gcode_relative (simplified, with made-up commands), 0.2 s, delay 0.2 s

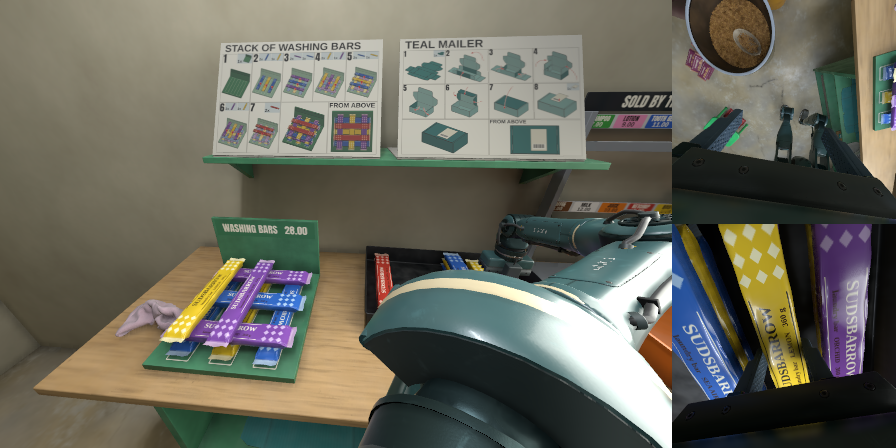R -8 -760 44, -1 -1 -100, -89 -46 1, 47. L 423 228 361, 0 0 -100, 0 -100 0, 110. Base. Head -55 26. Camera 82 -76 507, 52 -74 -44, -82 -57 0

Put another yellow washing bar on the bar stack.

T1 G91 G1 X6.7 Y5.8 Z31.8 A0.0 B0.0 C0.0 S36.9
